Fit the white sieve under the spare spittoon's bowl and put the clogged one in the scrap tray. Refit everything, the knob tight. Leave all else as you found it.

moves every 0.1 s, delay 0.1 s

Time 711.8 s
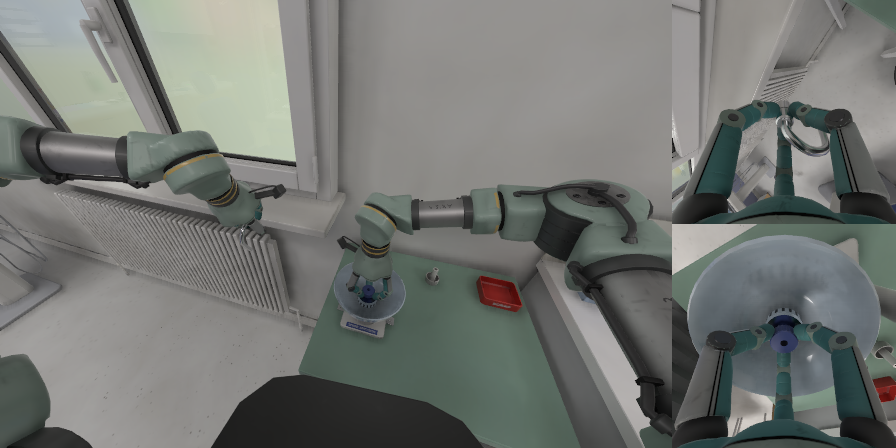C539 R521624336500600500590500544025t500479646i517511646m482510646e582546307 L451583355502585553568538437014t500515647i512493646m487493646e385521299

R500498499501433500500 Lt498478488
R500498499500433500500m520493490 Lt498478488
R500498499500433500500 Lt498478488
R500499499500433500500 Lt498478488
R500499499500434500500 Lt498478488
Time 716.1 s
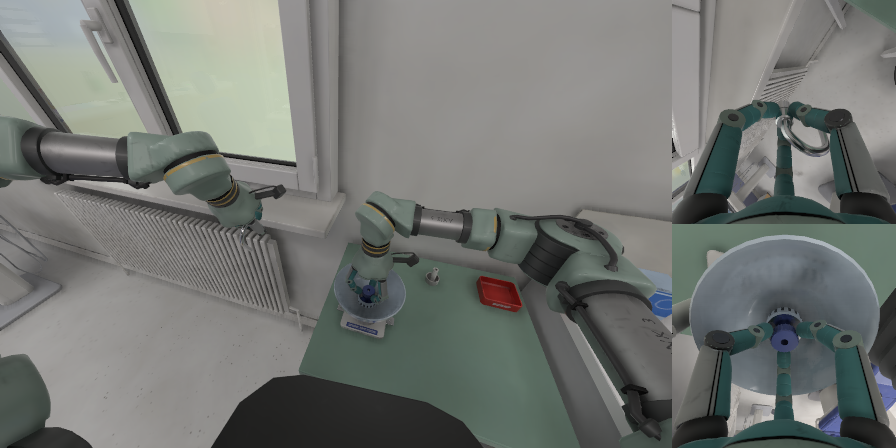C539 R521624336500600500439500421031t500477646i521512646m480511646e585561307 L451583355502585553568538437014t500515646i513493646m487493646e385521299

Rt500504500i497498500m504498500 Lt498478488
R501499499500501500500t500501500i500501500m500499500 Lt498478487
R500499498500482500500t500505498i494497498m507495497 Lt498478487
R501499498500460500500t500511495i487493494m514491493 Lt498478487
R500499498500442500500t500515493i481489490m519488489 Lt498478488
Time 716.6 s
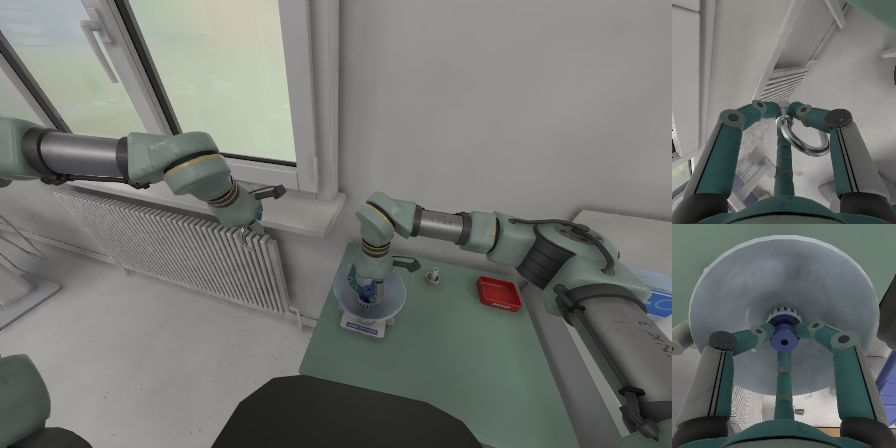C539 R521624336500600499435500424027t500479647i519511646m482510647e585563307 L451583355502585553568538437014t500515646i513493646m487493646e385521299

R501499499500434500500i483489490m519490489 Lt498478488
R501499499500432500500i484489491 Lt498478487
R501498499500432500500t500511495i489492494m514492493 Lt498478487
R501498499500432500500t500510496i490492495m512493494 Lt498478487
R501498499500432500500 Lt498478488
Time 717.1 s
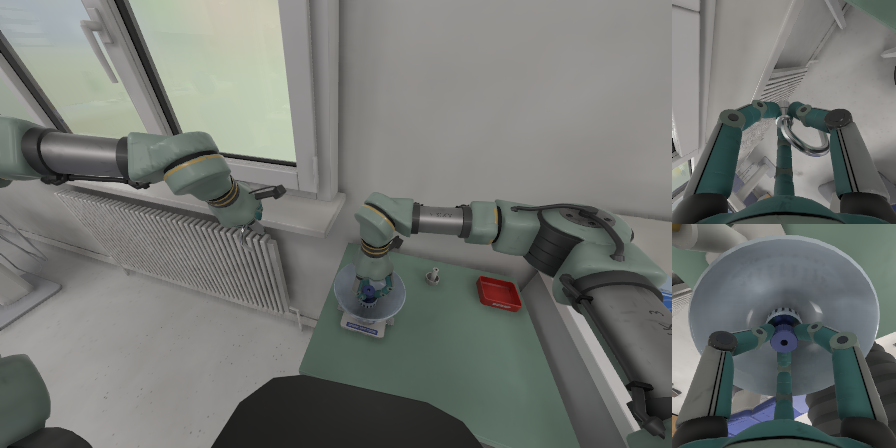C539 R521624336501600500527499404025t500480646i518511646m483510646e584556307 L451583355502585553568538437014t500515646i513493646m487493646e385521299

R501499499500432501500 Lt498478488
R501499499500433501500 Lt498478487
R501498499500432500500t500511495i488490493m515492492 Lt498478487
R500497499500432500500t500513494i486489492m517491491 Lt498478487
R500497499500431500500t500511495i488490494m515492493 Lt498478488
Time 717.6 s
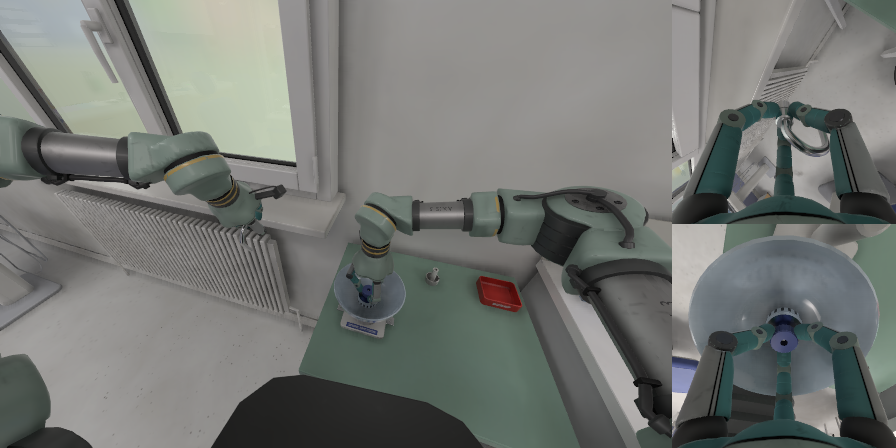C539 R521624336501600500596499473025t500480646i518511646m483510646e583549307 L451583355502585553568538437014t500515646i513493646m487493646e385521299

R500496499500431501500t500513494i486489492m516490491e497492500 Lt498478488
R500496499500431501500t500514493i485488491m518489490 Lt498478487
R501496499500431500500 Lt498478487
R500496499501431500500 Lt498478487
R500496499500432500500 Lt498478487
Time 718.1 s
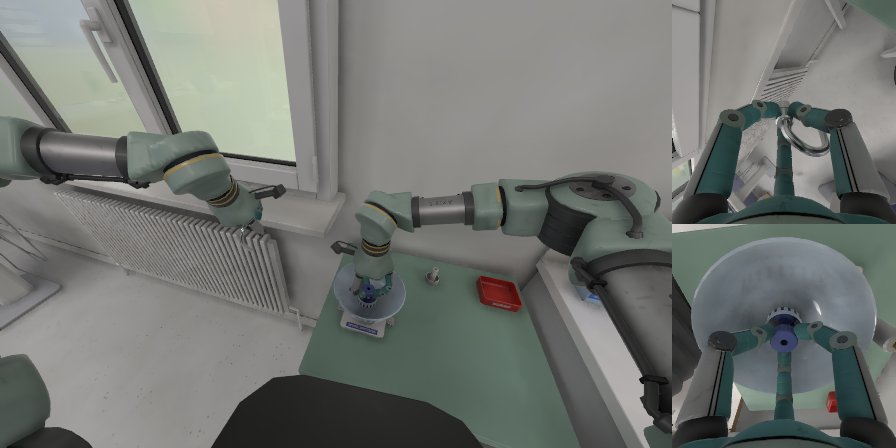C539 R521623336500600500572500569025t500480646i518510646m483510646e582544307 L451583355502585553568538437014t500515646i513493646m487493646e385521299

R500497499500450501500 Lt498478488
R500498499500472500500 Lt498478488
Lt498478487
Lt498478487
Lt498478487
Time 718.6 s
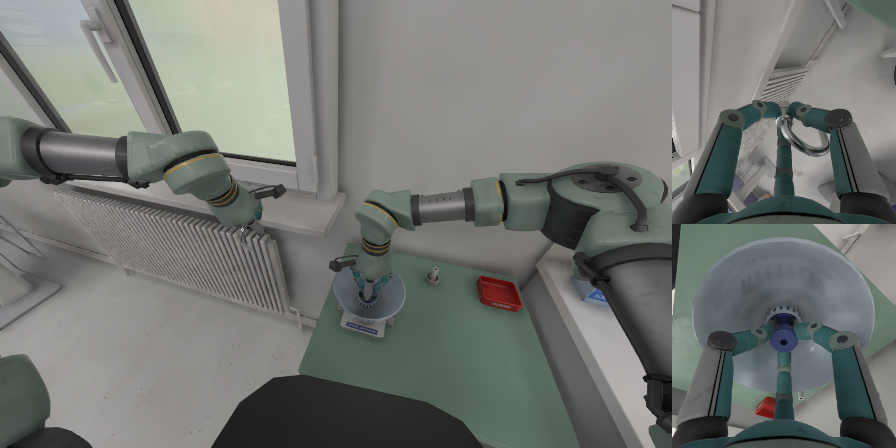C539 R521623336500600500525500597025t500480646i518510646m483510646e581540307 L451583355502585553568538437014t500515646i513493646m487493646e385521299

Lt498478487
R500496499 Lt498478487
R500493499 Lt498478488
R500486499 Lt498478488
R500479498 Lt498478487
R504474498t500513494i486490492m514489491 Lt498478487
R509473498t500510496i490493495m510491494 Lt498478487
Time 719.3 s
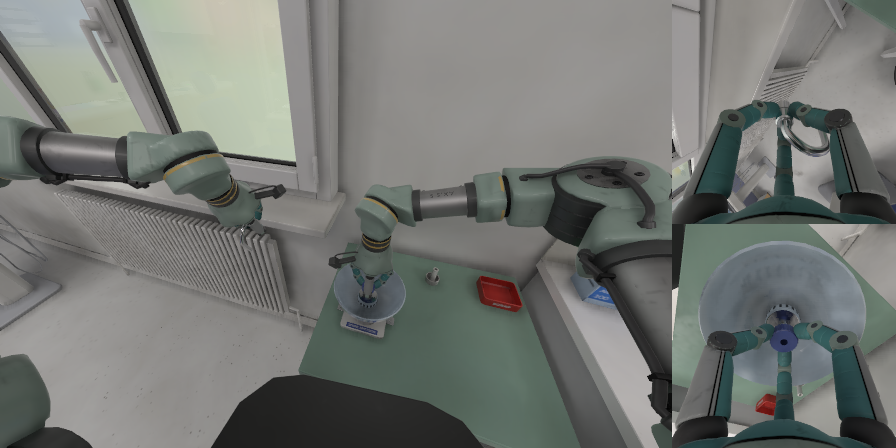C539 R521619336500600500525500597025t500480646i519510646m484510646e581538306 L451583355502585553568538437014t500515647i513493646m487493646e385521299

R520476500 Lt498478487
R532481501 Lt498478487
R547488502 Lt498478488
R558494503 Lt498479488
R564498503 Lt498478487
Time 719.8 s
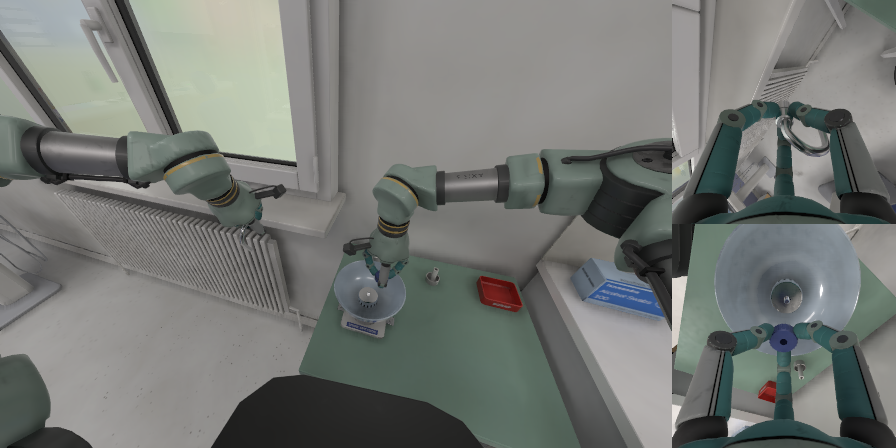C539 R530610337500600501525499597025t500479646i519510646m483510646e589532302 L451583355502585553568538437014t500515646i513493646m487493646e386521299

R564502503 Lt498478487
R562509503500501500500 Lt498478487
R559517503 Lt498479488
R557526503 Lt498479488
R554534502 Lt498478487
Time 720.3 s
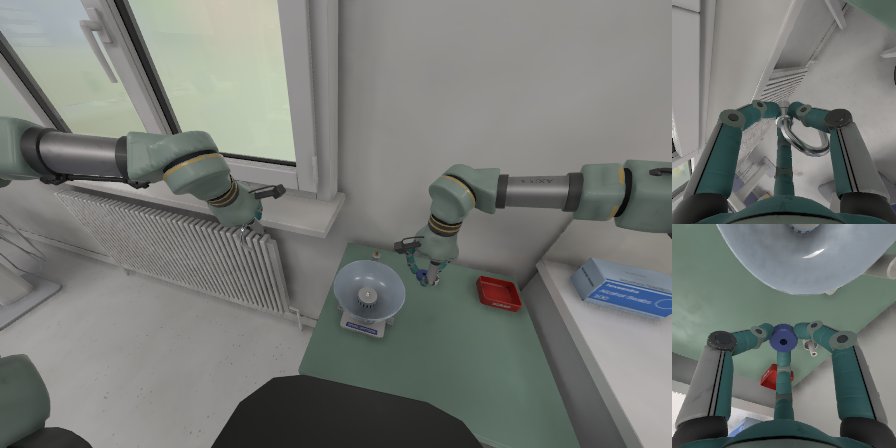C539 R557612339500600500526500597025t500479646i519510646m483510646e607533292 L451583355502585553568538437014t500515646i513493646m487493646e385521299

R552539502 Lt498478487
R551540502 Lt498478487
R549540502 Lt498479488
R546539502 Lt498479488
R538537501 Lt498478488
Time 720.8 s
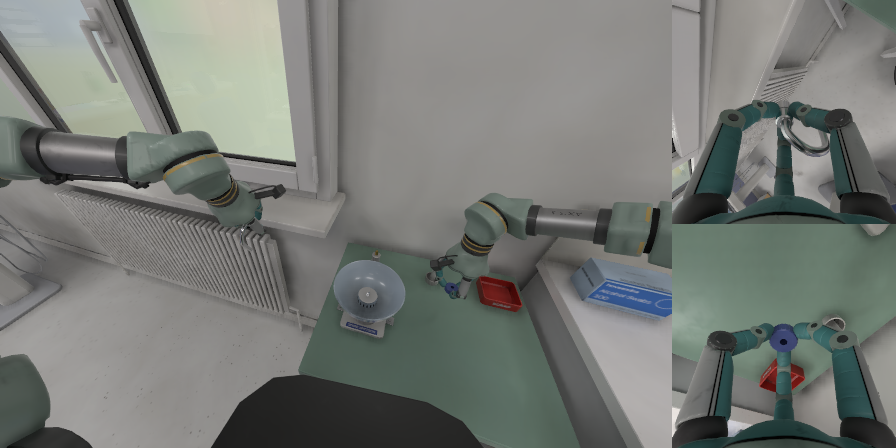C539 R580629340500600500526500597025t500479646i519510646m483510646e617544285 L451583355502585553568538437014t500515646i513493646m487493646e385521299

R529534501 Lt498478487
R517529500 Lt498478487
R508524500 Lt498479488
R502518499 Lt498479488
R500513499 Lt498479488
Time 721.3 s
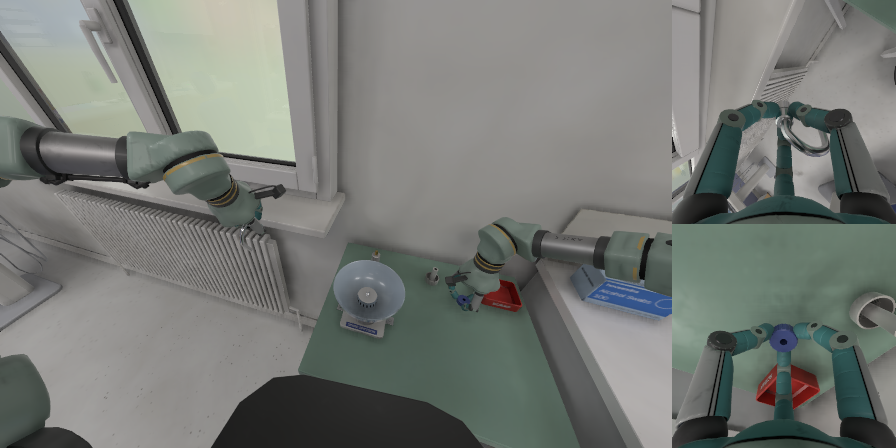C539 R591644341500600500526500597025t500479646i519510646m483510646e620553284 L451583355502585553568538437014t500515646i513493646m487493646e385521299

R499508499 Lt498478487
R499504499t500510496i492493496m508493496 Lt498478487
Rt500504498i496497498m503497498 Lt498479488
R500499499t500499500i501500500m499500500 Lt498479488
Rt500498500i502501500m499501500 Lt498479488
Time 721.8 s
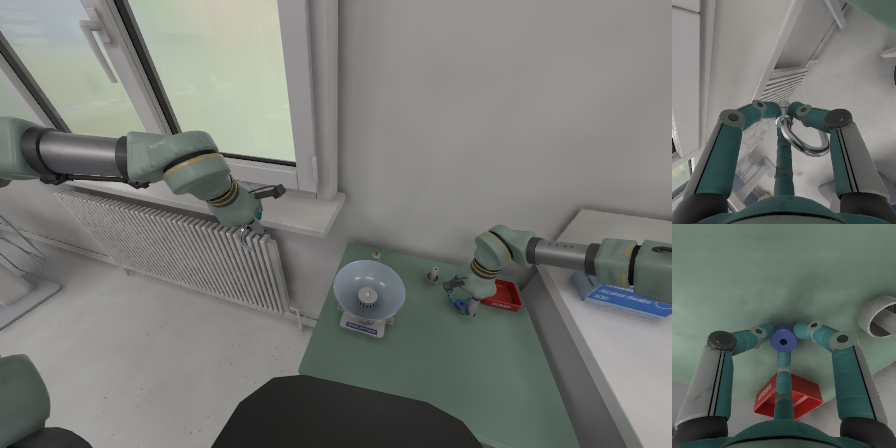C539 R591648341500600500526500597027t500478646i519510646m482510646e619556284 L451583355502585553568538437014t500515646i513493646m487493646e385521299

Rt500497500i503502500m498501500 Lt498478488
Rt500496500i503502500m497502500 Lt498478488
Rt500492500i506504500m492504500 Lt498479488
Rt500494500m493504500 Lt498479487
Rt500496500m494503500 Lt498478487
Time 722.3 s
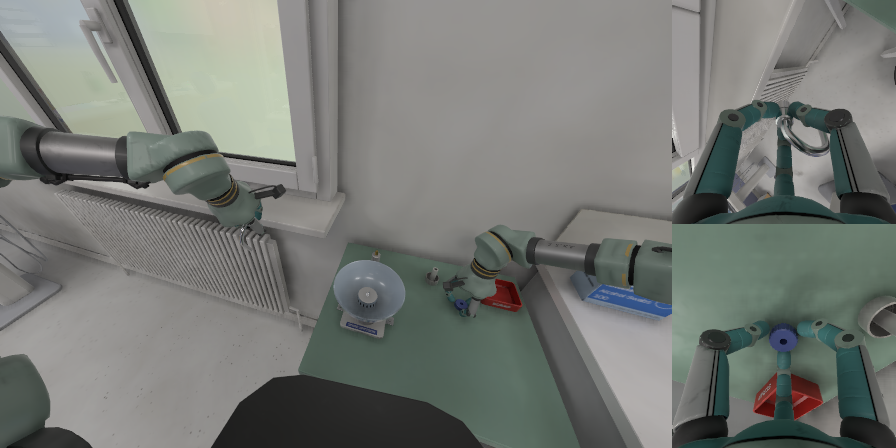C539 R591648341500600500526500597040t500471647i524513646m477513646e619556284 L451583355502585553568538437014t500515647i513493646m487493646e385521299

Ri502502501 Lt498478488
Lt498479488
R500499499 Lt498479488
Lt498479488
Lt498479488
Lt498479488
Lt498479488
Lt498479488
Lt498479488
Lt498479488
R499498499 Lt498479488
Lt498479488
Lt498479488
Lt498479488
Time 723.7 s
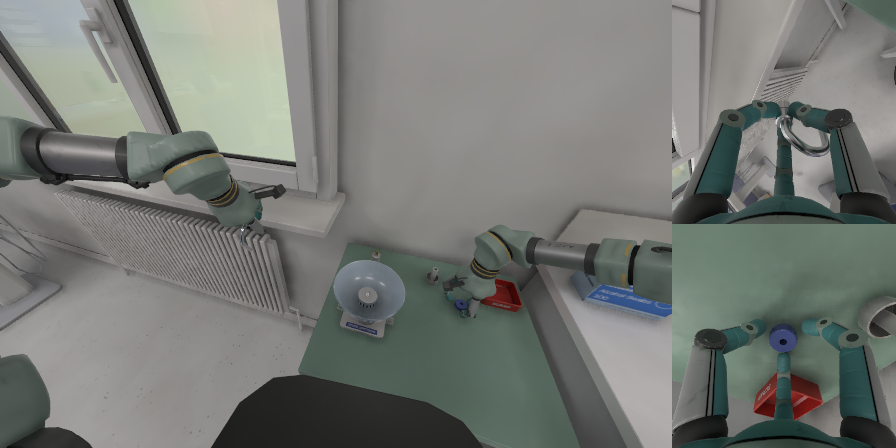C539 R591648341500600500526500597047t500469647i528516647m473515646e619556284 L451583355502585553568538437014t500515646i512493646m487493646e385521299

Lt498479488
Lt498479488
R500497498 Lt498479488
R500494498 Lt498479488
R499487498 Lt498479488
R497477498 Lt498479488
R492469496502500501500 Lt498479488
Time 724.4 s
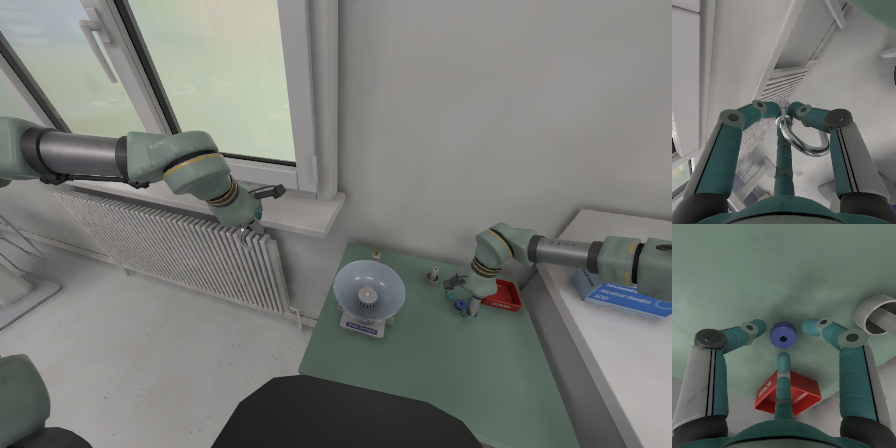C539 R591646341500600501526500597047t500469647i528516647m473515646e619555284 L451583355502585553568538437014t500515646i512493646m487493646e385521299

R482463494504500501500 Lt498479488
R470462490506500502500t500493500i505503500m494504500 Lt498479488
R458462486508500503500t500485500i513507500m487508500 Lt498479488
R450463483510500503500t500478500i519511500m481511500 Lt498479488
R445463482512500504500t500476500i522513500m479512500 Lt498479488
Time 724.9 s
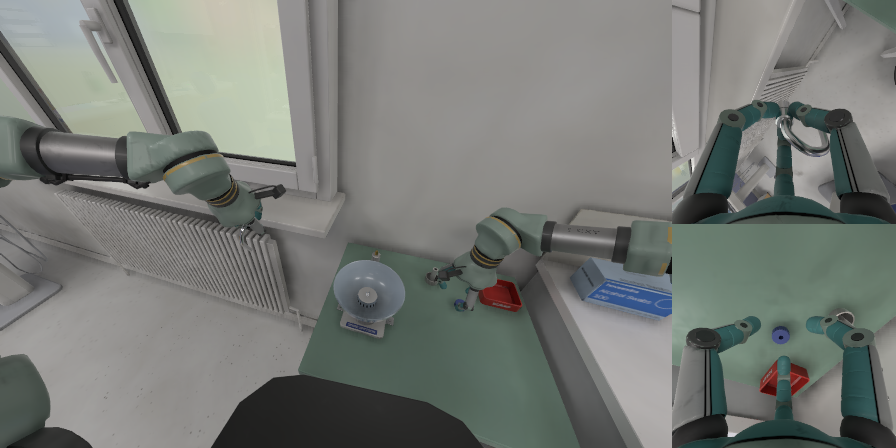C539 R580631338497600508526492596066t500458647i535520647m465520647e622547281 L451583355502585553568538437014t500515646i513493646m487493646e385521299

R444464482512500504500 Lt498479488
R444464482512500504500 Lt498479488
R444464482512500504500i503502499 Lt498479488
R443464482512500504500 Lt498479488
R443465482511500504500 Lt498479488
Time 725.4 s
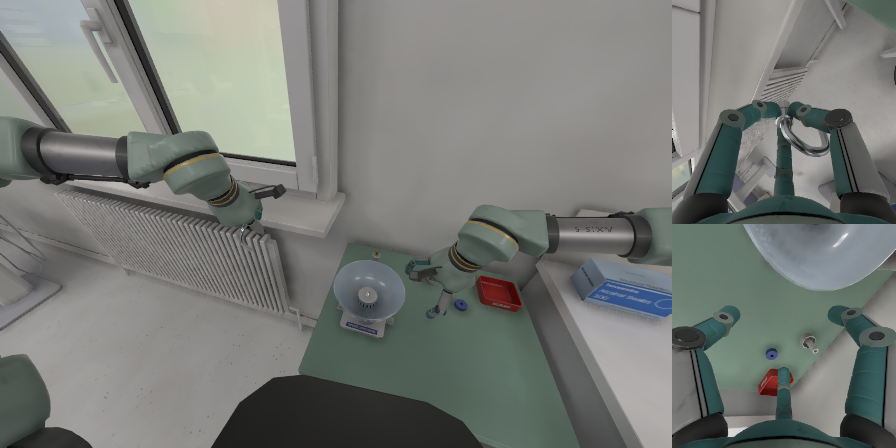C539 R555615331492596527527476593107t500438647i554531647m447530647e619539282 L451583355502585553568538437014t500515646i512493646m487493646e385521299

R443465482511500504500 Lt498479488
R445466482511500504500 Lt498479488
R449468483511500504500 Lt498479488
R457472485510500503500 Lt498479488
R468479489507500502500 Lt498479488
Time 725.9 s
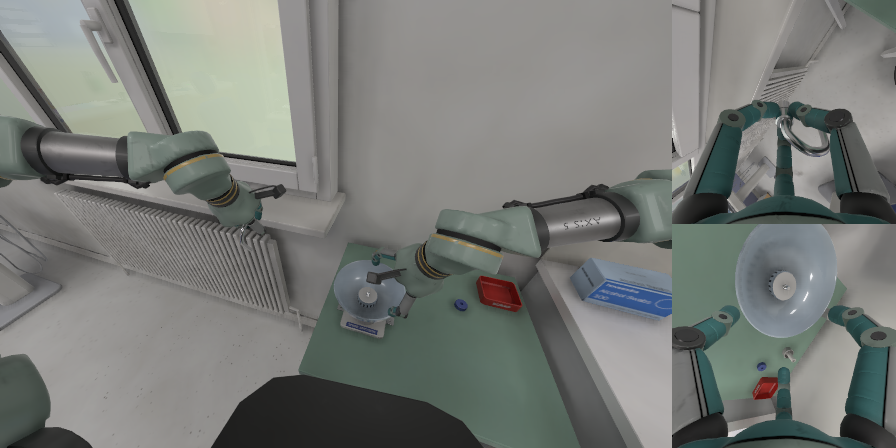C539 R531600325488590543529462588108t500438647i554531647m447531647e607530290 L451583355502585553568538437014t500515646i513493646m487493646e385521299

R480486493504500502500 Lt498479488
R490492496502500501500 Lt498479488
Lt498479488
Lt498479488
Lt498479488
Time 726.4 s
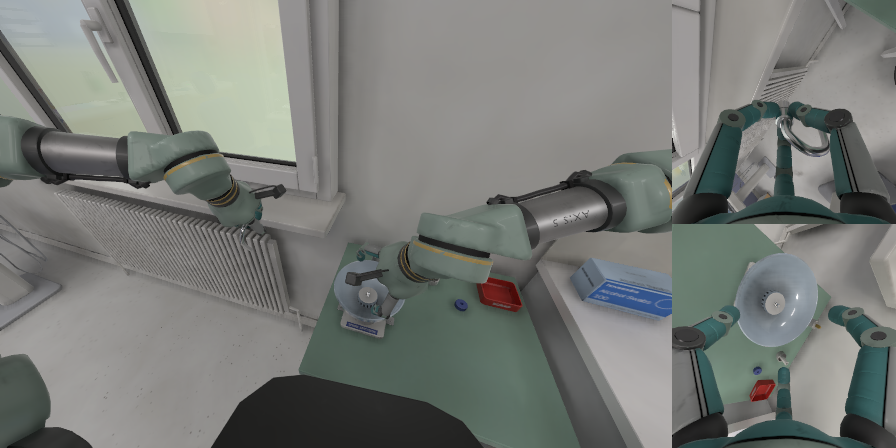C539 R524596323486587547529458586108t500438647i554531647m447531647e600526294 L451583355502585553568538437014t500515646i512493646m487493646e385521299

Lt498479488
Lt498479488
Lt498479488
R502500499 Lt498479488
Lt498479488
Lt498479488
R501499498 Lt498479488
Lt498479488
Lt498479488
Lt498479488
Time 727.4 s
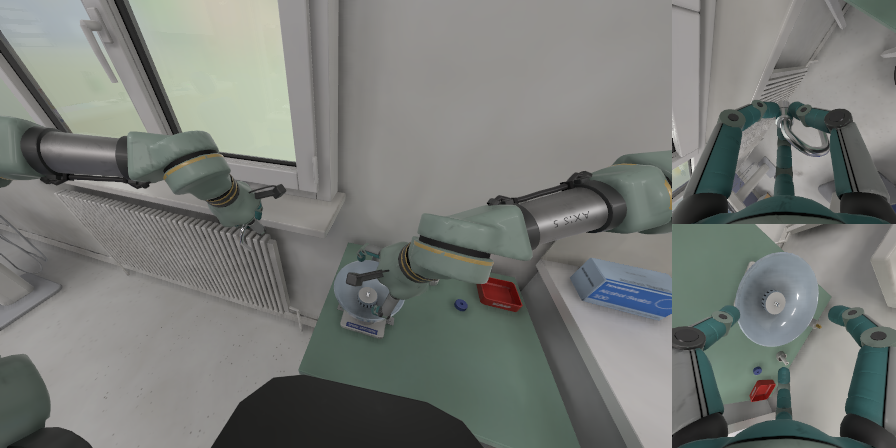C539 R524596323486587547529458586108t500438647i554531647m447531647e600526294 L451583355502585553568538437014t500515646i513493646m487493646e385521299

Rt500495500i505503500m495503500 Lt498479488
Rt500480496i518510497m482511497 Lt498479488
Rt500465488i531518489m468519489 Lt498479488
Rt500463483i534520483m465520483 Lt498479488
Rt500474485i525515484m474514484 Lt498479488
Rt500486491 Lt498479488
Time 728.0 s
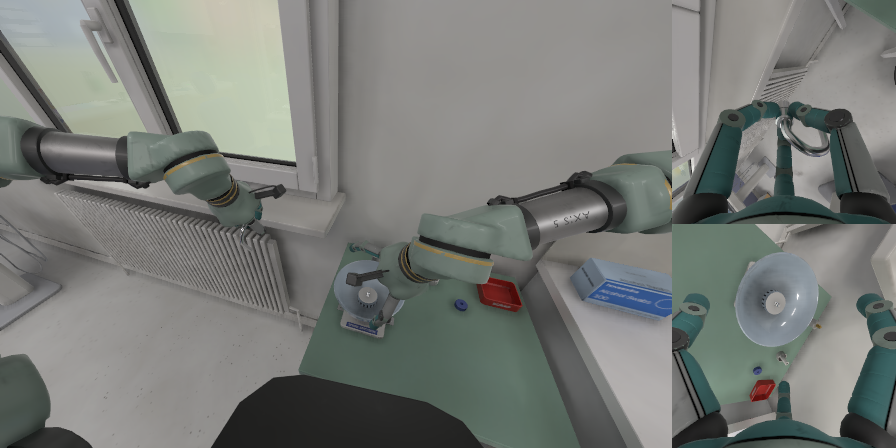C539 R524596323486587547529458586142t500405637i582548638m418548638e600526294 L451583355502585553568538437014t500515646i513493646m487493646e385521299

Ri505503496m495503496 Lt498479488
Lt498479488
Rt500499498 Lt498479488
R501500500t500500499 Lt498479488
R500502502498500500500 Lt498479488
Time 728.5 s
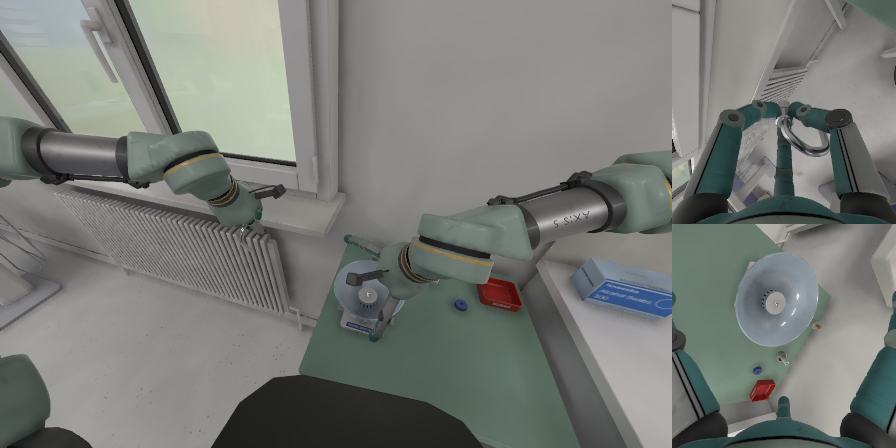C539 R524596323486587547529458586142t500391628i595555629m404555628e600526294 L451583355502585553568538437014t500515646i513493646m487493646e385521299

R499506505494500499500 Lt498479488
R497511510490500497500 Lt498479488
R496517515486500496500 Lt498479488
R494522519482500495500 Lt498479488
R494525521480500494500 Lt498479488
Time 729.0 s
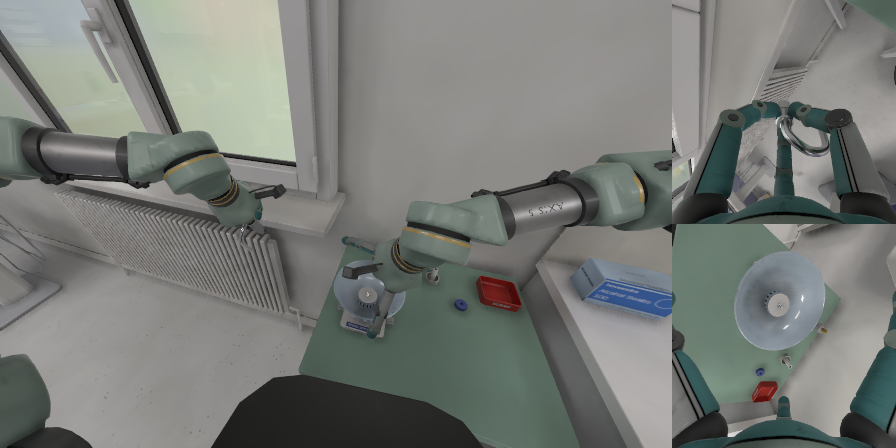C539 R523600326489592538528466590142t500391627i595555629m404555629e597528297 L451583355502585553568538437014t500515646i513493646m487493646e385521299

R494526522480500494500 Lt498479488
R495526519481500494500 Lt498479488
R496526515484500496500 Lt498479488
R497526510488500497500 Lt498479488
R499526505493500498500 Lt498479488
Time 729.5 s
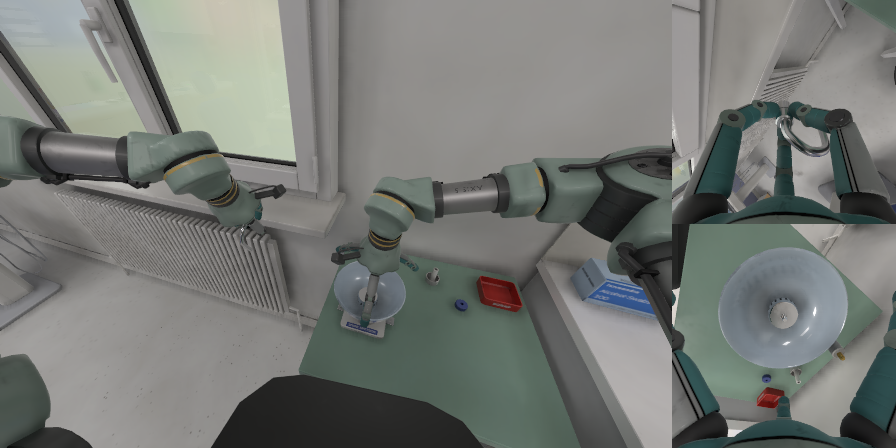C539 R521612334497600510526492596142t500391627i595555629m404555629e586535304 L451583355502585553568538437014t500515646i512493646m487493646e385521299

R500525501496500498500 Lt498479488
R501522500497500499500 Lt498479488
R501519499t500505504i495497504m505497504 Lt498479488
R501513499499500500500 Lt498479488
R500508499t500505504 Lt498479488
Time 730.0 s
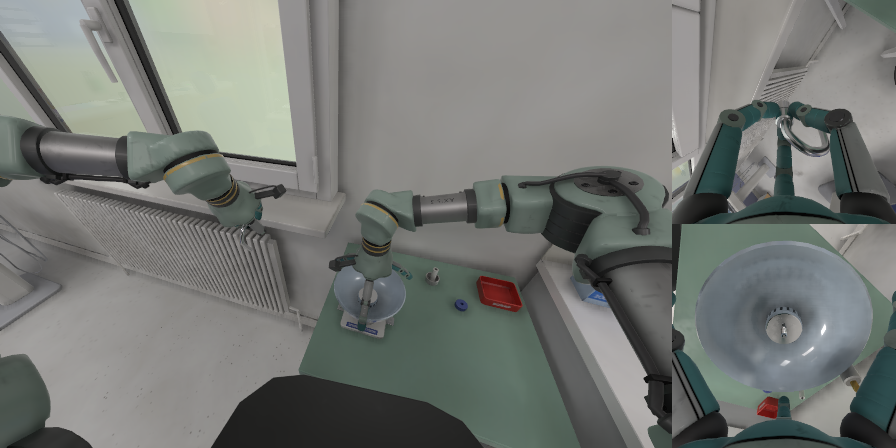C539 R521623336500600501526499596142t500392628i594555629m405555629e582542307 L451583355502585553568538437014t500515646i512493646m487493646e385521299

R501503499500500500500t500506505i496497503m504498502 Lt498479488
Ri496497503 Lt498479488
Rt500505504m504498502 Lt498479488i483513489
Rt500505504i497498502m504498503 Lt498479488m522516484
Ri497498502m500499500 Lt498479488
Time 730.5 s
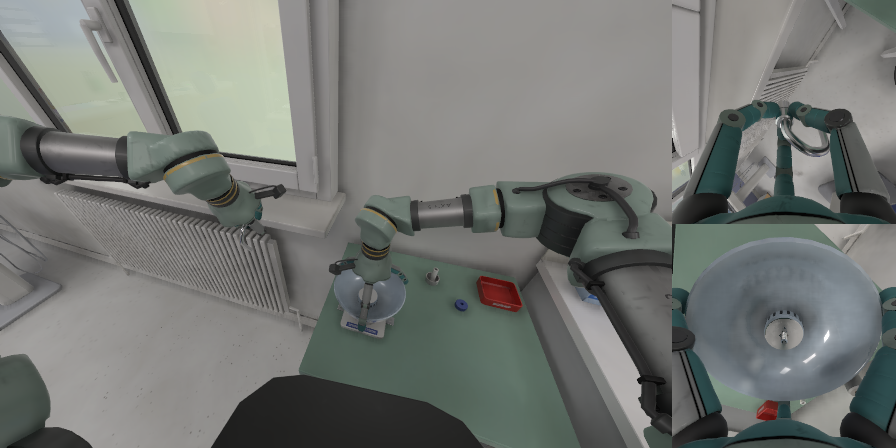C539 R521625336500600500526500596142t500400635i588551634m412551634e582544307 L451583355502585553568538437014t500515646i513493646m487493646e385521299

R500498499t500502501m505497503 Lt498479488
R500496499t500516507i479488511m523486512 Lt498479488
R500491499t500530511i460477515m542476515 Lt498479488
R500484498t500537511i451472513m551471513 Lt498479488
R500476498500500500500i452472512 Lt498479488
R501471498 Lt498479488
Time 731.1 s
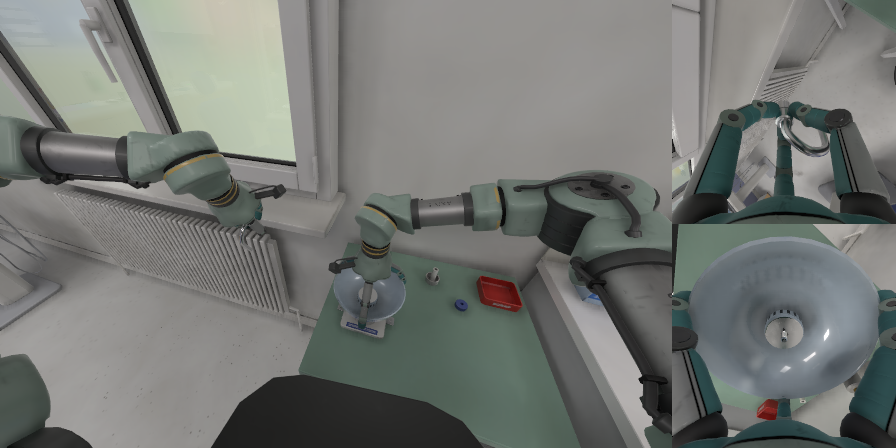C539 R520624336500600500526500596142t500406638i583548637m417548636e581543307 L451583355502585553568538437014t500515646i513493646m487493646e385521299

R502467498 Lt498479488
R503467498t500534510 Lt498479488
R508470496 Lt498479488
R517476494 Lt498479488
R528484490 Lt498479488
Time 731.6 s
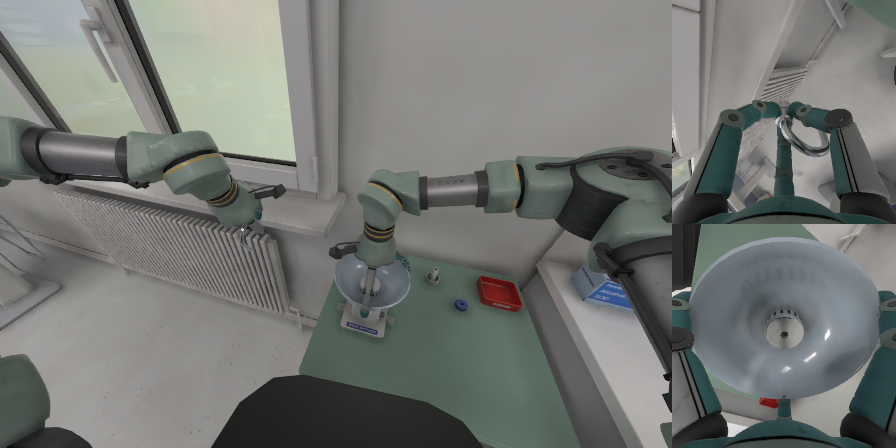C539 R521611335500600500526500596142t500407638i583548637m417548636e583534305 L451583355502585553568538437014t500515646i513493646m487493646e385521299

R538493486 Lt498479488
R545504483 Lt498479488
R547514482 Lt498479488
R547522482 Lt498479488m522517484
R545527483 Lt498479488
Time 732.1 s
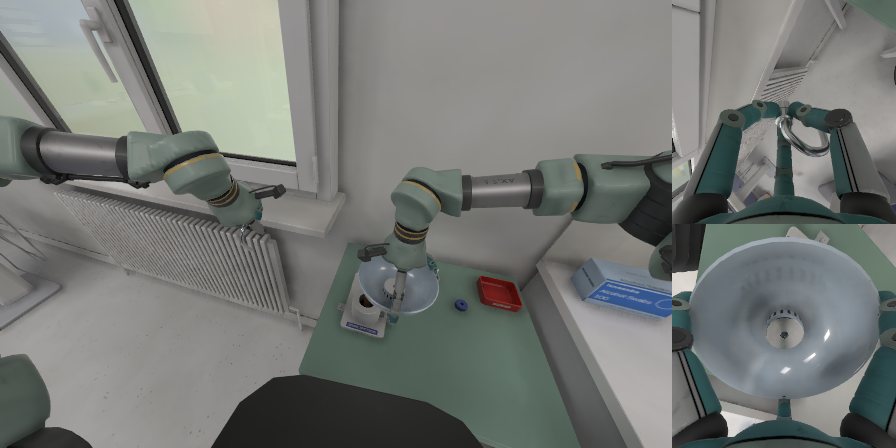C539 R537610330500600500526500596142t500407638i583549637m417548636e597533298 L451583355502585553568538437014t500515646i513493646m487493646e385521299

R545529484 Lt498479488
R544530484 Lt498479488
R543530484i453471512 Lt498479488
R538530485 Lt498479488
R531529487 Lt498479488
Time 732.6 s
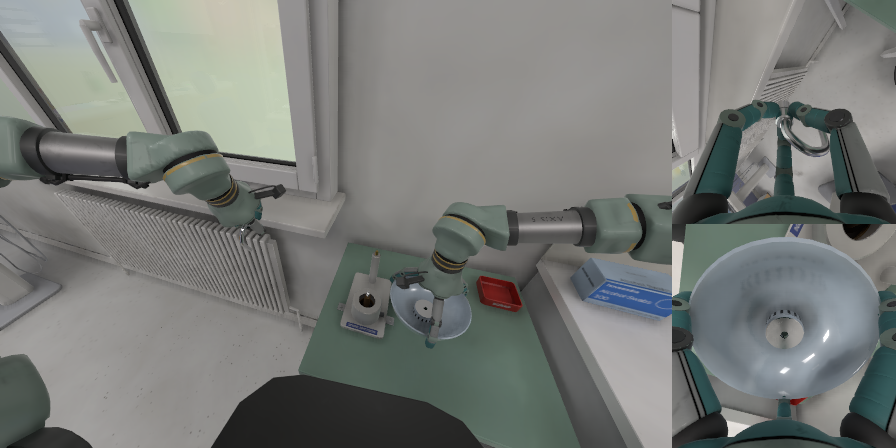C539 R556624324500600500526500596142t500407638i583548637m417548636e613541289 L451583355502585553568538437014t500515646i513493646m487493646e385521299

R522528491 Lt498479488
R513525494 Lt498479488
R506522497 Lt498479488
R502517499 Lt498479488
R500512499 Lt498479488
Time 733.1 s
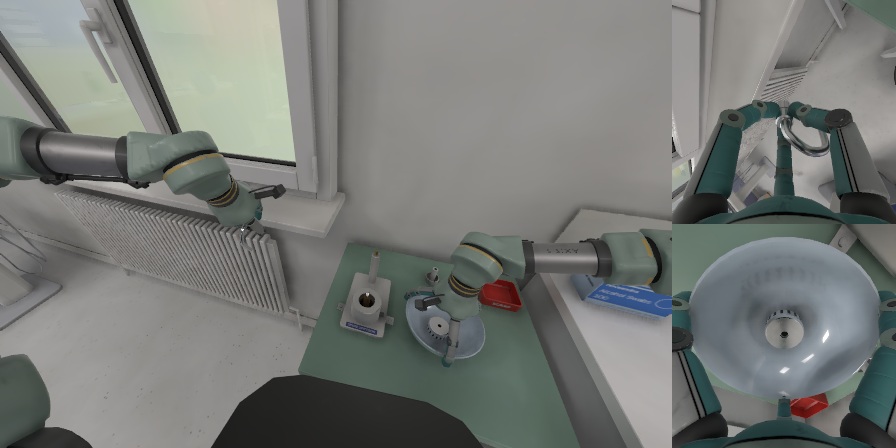C539 R565636320500600500526500596142t500407638i583548637m417548636e619548284 L451583355502585553568538437014t500515646i513493646m487493646e385521299

R500507499 Lt498479488
R500504499i453470512m547471512 Lt498479488
R500503499t500521508i472482512m528483512 Lt498479488
Rt500503502i495497503m505497503 Lt498479488
R500502498t500499500i501501500m499501500 Lt498479488
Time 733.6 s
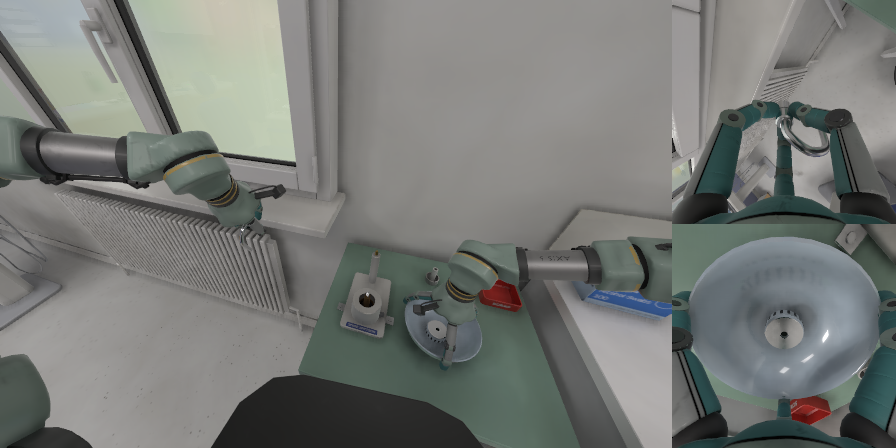C539 R565640321500600500526500596142t500406637i583548637m417548636e619551285 L451583355502585553568538437014t500515646i513493646m487493646e385521299

Rt500498498i501501499m498501499 Lt498479488
Rt500498498i502501499m498502499 Lt498479488
Rt500494494i505503497m495503497 Lt498479488
R500500498t500488490i509505493m491505494 Lt498479488
Rt500490493i509505494m491505494 Lt498479488
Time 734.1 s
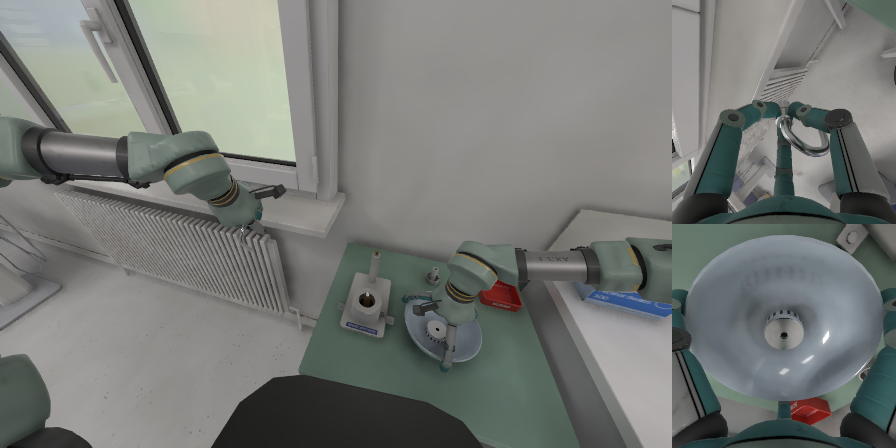C539 R565641320500600500526500596142t500401634i588551633m412551634e618551285 L451583355502585553568538437014t500515646i513493646m487493646e385521299

Ri505503496m495503496 Lt498479488
Rm499500499 Lt498479488
Lt498479488
Lt498479488
Lt498479488
Lt498479489
Lt498479489
Lt498479488
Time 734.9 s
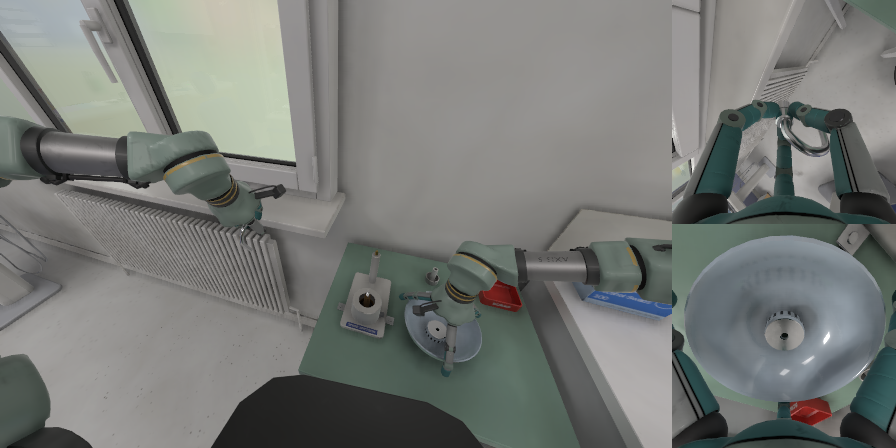C539 R565641320500600500526500596142t500392627i595555629m406554629e618551285 L451583355502585553568538437014t500515646i513493646m487493646e385521299

R500497499 Lt498479488i483512489
R500494499 Lt498479488
R500488499 Lt498479488
R500480499 Lt498479488
R498472499501500500500 Lt498479488
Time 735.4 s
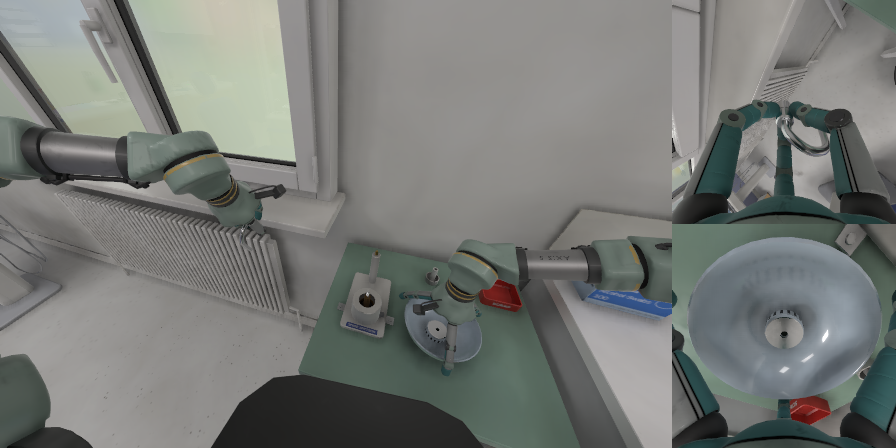C539 R565640320500600500526500596142t500392627i595555629m406554629e619550285 L451583355502585553568538437014t500515647i513493646m487493646e385521299

R492467499503500501500 Lt498479488
R482465499506500502500t500507507i493496505m507496505 Lt498479488
R470465500511500503500t500512511i489493509m512494509 Lt498479488
R459467500515500504500i489493508m511494508 Lt498479488
R451469501518500505500t500514510i490494507m509495507 Lt498479488
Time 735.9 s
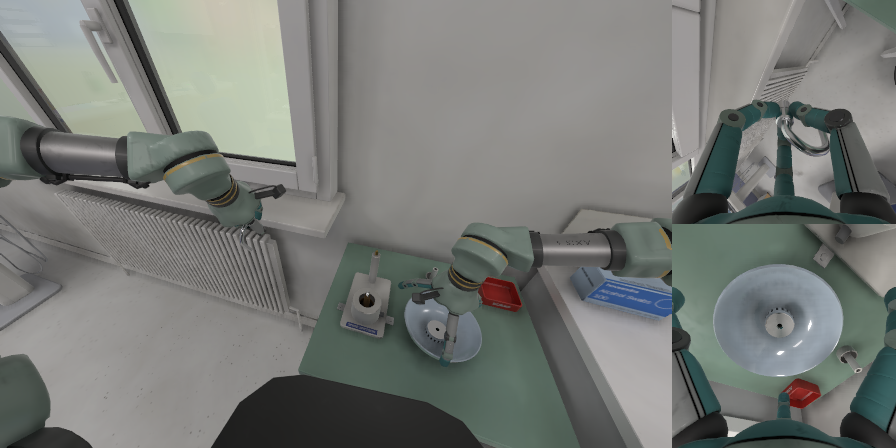C539 R560627321498600507527494596142t500398633i589552633m411551634e618543284 L451583355502585553568538437014t500515647i513493646m487493646e385521299

R446471501519500506500t500515509i492495506m509494507 Lt498479488
R444472501520500506500t500513508i490494508m511493508 Lt498479488
R446473501519500506500t500510504i491495507m511493506 Lt498479488
R450475501518500506500t500507501i489494505m511494504 Lt498479488
R458479500515500505500t500506500i488493503m510495502 Lt498479488
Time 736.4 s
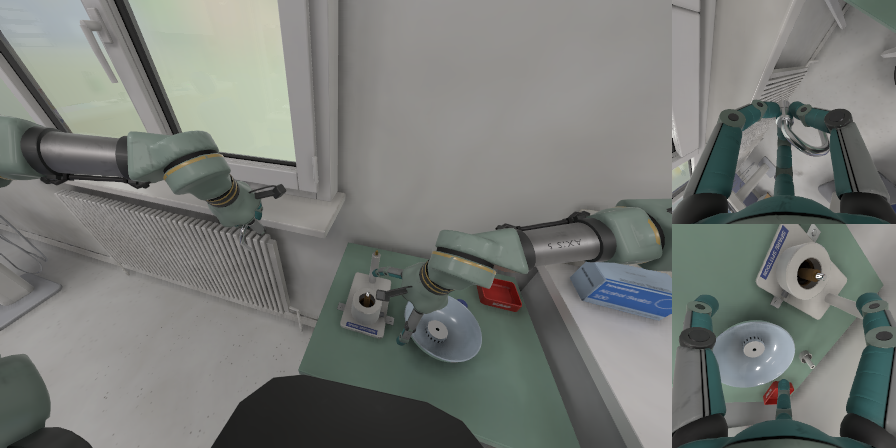C539 R537614323491593534528469591142t500418647i576543644m426542645e609538292 L451583355502585553568538437014t500515647i513493646m487493646e385521299

R470485499511500504500i490494501m512493501 Lt498479488
R481490499507499503500t500502500i490494500m511494500 Lt498479488
R491494499t500504500i491495500m510494500 Lt498479488
Rt500510500i490495500m510494500 Lt498479488
R501498499501500500500t500510500i490495500m510494500 Lt498479488
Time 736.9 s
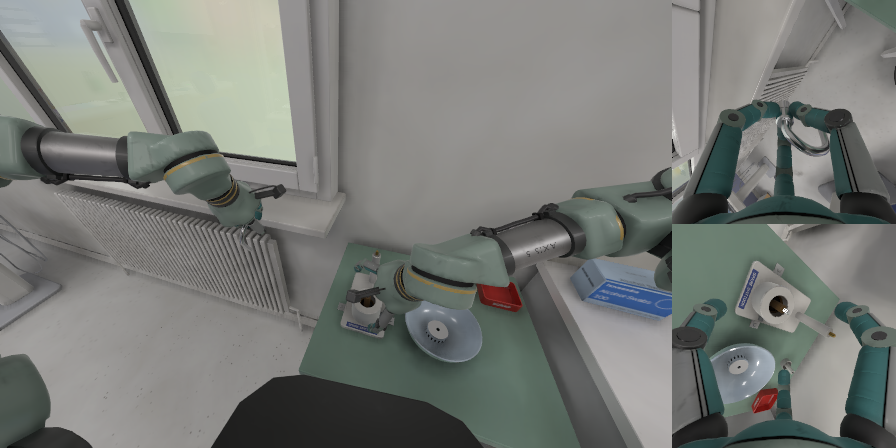C539 R524608324486586548530457585123t500425647i559534647m443533647e600536298 L451583355502585553568538437014t500515647i513493646m487493646e385521299

R501499499t500510500i490494500m510494500 Lt498479488
Rt500508500i491494500m504498500 Lt498479488
Rt500508500i496498500m504498500 Lt498479488
Rt500509500i495497500m505497500 Lt498479488
R501501500498500500500t500509500i490494500m510494500 Lt498479488
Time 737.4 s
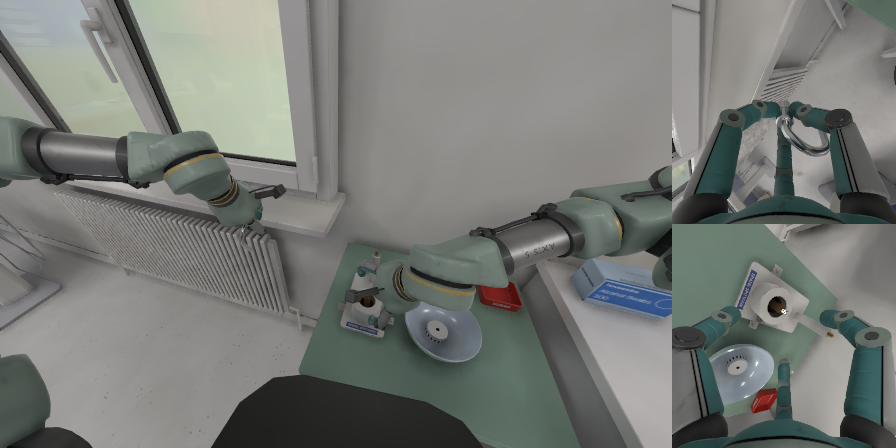C539 R524608324486586549530456585094t500440647i545526647m454526647e599536298 L451583355502585553568538437014t500515647i513493646m487493646e385521299

R500503502496500499500t500510500m510494500 Lt498479488
R499507507492500498500t500509500i490494500m510494500 Lt498479488
R497511512488500496500t500511500i489494500m511494500 Lt498479488
R496516516484500495500t500512500i489494500m511494500 Lt498479488
R495519519481500494500t500512500i489494500m511494500 Lt498479488
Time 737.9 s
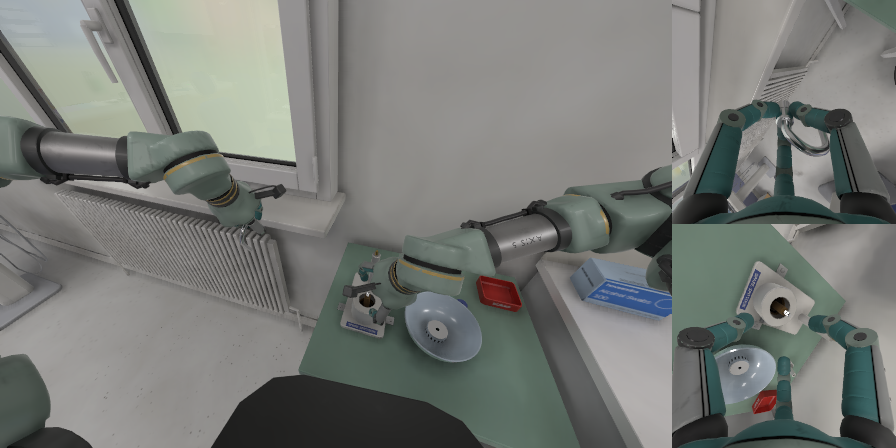C539 R523610326488590542529463588064t500455647i533519647m468519647e598537299 L451583355502585553568538437014t500515647i513493646m487493646e385521299

R495521520479500494500t500513500i490494500m509494500 Lt498479488
R495521520479500494500t500513500i495497500m505497500 Lt498479488
R495521517482500495500t500504499i497498499m502499499 Lt498479488
R496520513485500496500t500504498i492495497m508496497 Lt498479488
R498520508490500497500t500504500i498499500m502499500 Lt498479488
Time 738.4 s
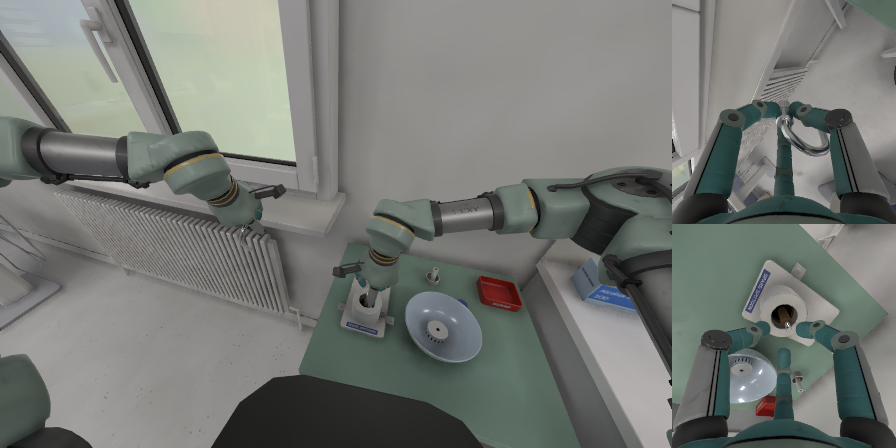C539 R521620334496599513526488596034t500474647i521512647m479512647e587541305 L451583355502585553568538437014t500515647i513493646m487493646e385521299

R500520503493500498500t500504500i497498499m503498499 Lt498479488
R501518501496500499500t500506499i495497498m505497498 Lt498479488m521517484
R501516499497500499500t500503501i500500501m500500501 Lt498479488
R501512499t500503501i498499502m501499502 Lt498479488
R501509499499500500500t500503501i499499502m501499502 Lt498479488
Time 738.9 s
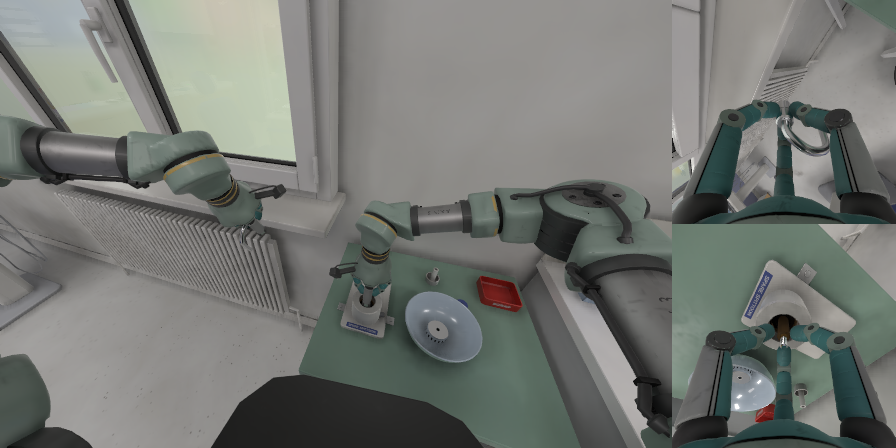C539 R521629336500600501526499597020t500480646i515508645m485509645e582547308 L451583355502585553568538437014t500515647i513493646m487493646e385521299

R500505499t500505500i496498500m504498500 Lt498479488
Rt500506500i495497500m505497500 Lt498479488
Rt500505500i495497500m505497500 Lt498479488
Ri495497500m501500500 Lt498479488
Rt500503498i496498497m504498497 Lt498479488
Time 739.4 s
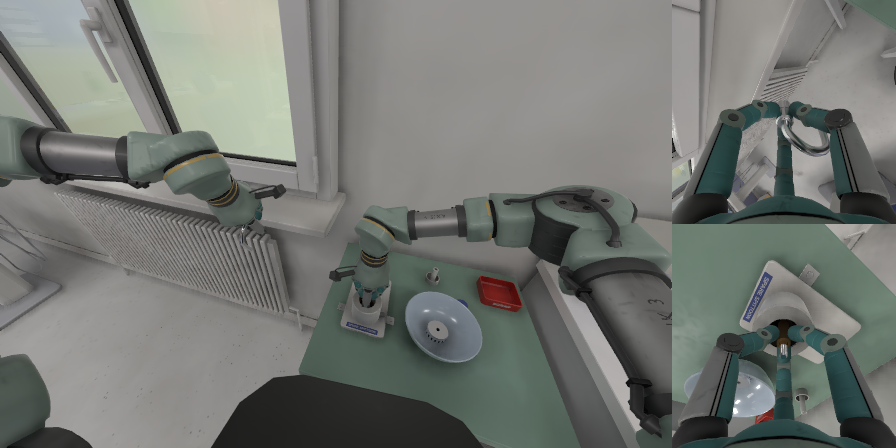C539 R521631336500600500526500597013t500485647i512507648m487507647e581549308 L451583355502585553568538437014t500515647i513493646m487493646e385521299

Rt500506497i492496495m509495495 Lt498479488
R501497499t500505497i494497496m508496496 Lt498479488
R501493499m507496497 Lt498479488
R501486498 Lt498479488
R501479498m506496497 Lt498479488
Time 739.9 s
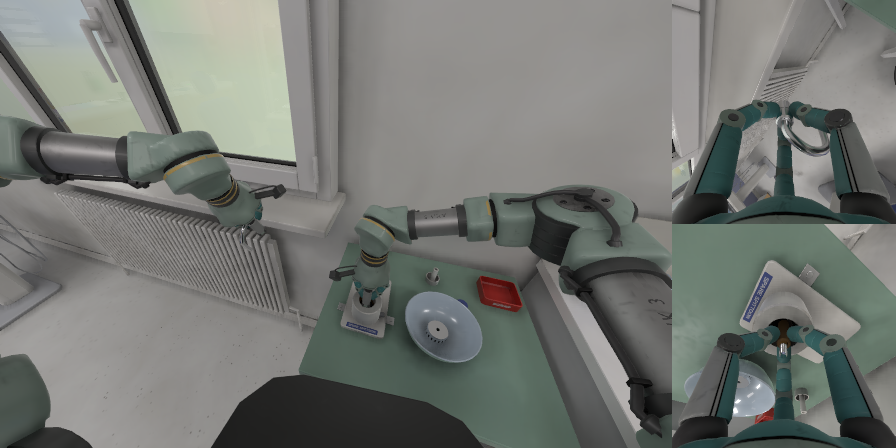C539 R521631336500600500526500597011t500486647i511506647m488507647e581548308 L451583355502585553568538437014t500515647i513493646m487493646e385521299

R501473498 Lt498479488
R501469499 Lt498478488
R501467499 Lt498478488
R501466499 Lt498479488
R502467498 Lt498479488
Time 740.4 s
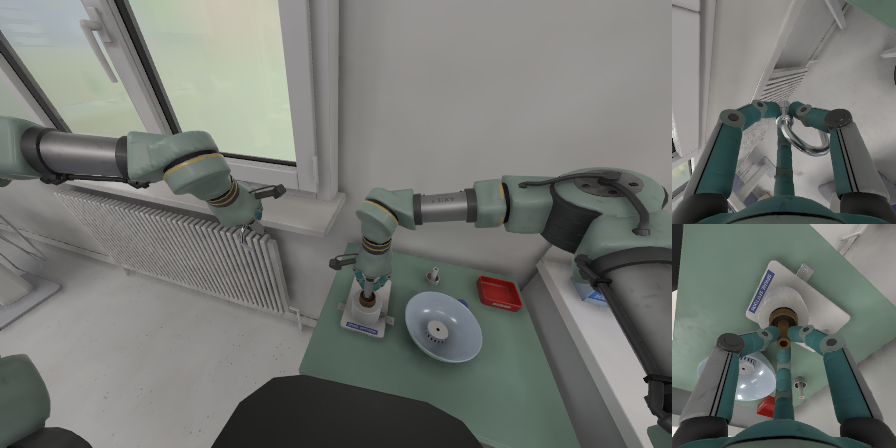C539 R521620336500600501526500597011t500486646i511506647m488507647e582541307 L451583355502585553568538437014t500515647i513493646m487493646e385521299

R504468499500500499500 Lt498478488
R513474499501500499500 Lt498478488
R524482501503500498500 Lt498478488
R540492502506500497500 Lt498479488
R553502503508500496500 Lt498479488
